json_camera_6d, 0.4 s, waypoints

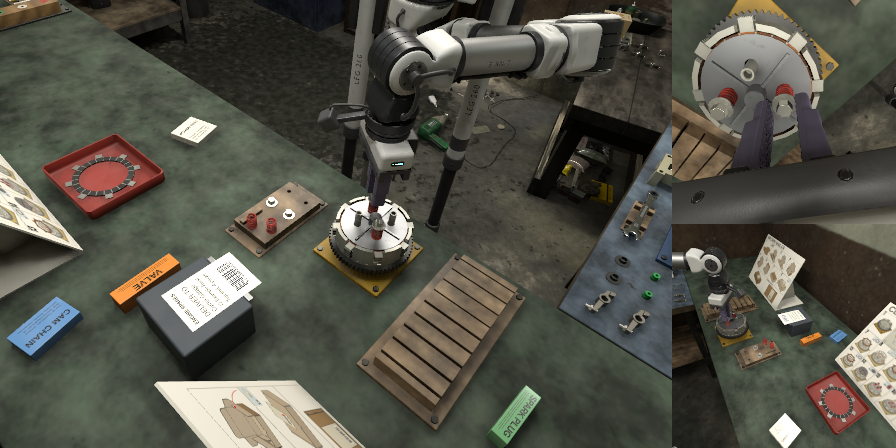R 64 -51 715, -7 67 74, -21 -73 64, 21. Base. Camera 610, 7 -67 -74
{"arm": {"position": [0.064, -0.051, 0.715], "rotation": [-0.975, 0.112, -0.191, -0.211, -0.735, 0.645], "gripper": 0.021}, "base": [0.000, 0.000, 0.000]}

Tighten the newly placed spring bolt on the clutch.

{"arm": {"position": [0.064, -0.051, 0.715], "rotation": [-0.384, 0.668, -0.637, -0.921, -0.327, 0.211], "gripper": 0.021}, "base": [0.000, 0.000, 0.000]}
